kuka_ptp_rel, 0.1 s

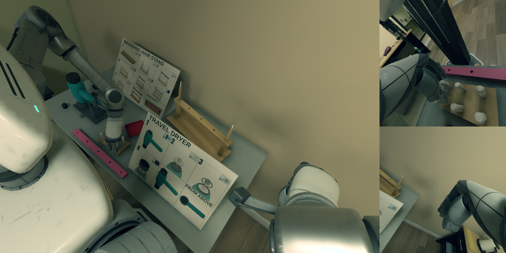R joints 149 127 -104 140 -91 84 -140, 367 -360 481, 23 -10 -97, 97 2 23, 0, tips 23 48 87, 19 51 134, 6 47 80, -10 43 71. L joints 71 76 -117 119 -61 42 70, 301 255 64, 0 0 -100, 70 71 0, 31, tips 15 -26 134, 26 -73 135, 6 -73 135, -11 -44 71. Torso joints 731. Base. Camera 102 -264 861, 52 34 -78, 66 -75 11

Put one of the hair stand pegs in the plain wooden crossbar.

L: GRIP(27.3)
L: SET_thumb({thumb_x -0.2, thumb_y -3.2, thumb_z -0.5})
L: SET_index({index_x -0.5, index_y 2.7, index_z -0.5})
L: SET_middle({middle_x 0.0, middle_y 1.3, middle_z -0.5})
L: SET_ring({ring_x 0.0, ring_y 0.0, ring_z -1.0})
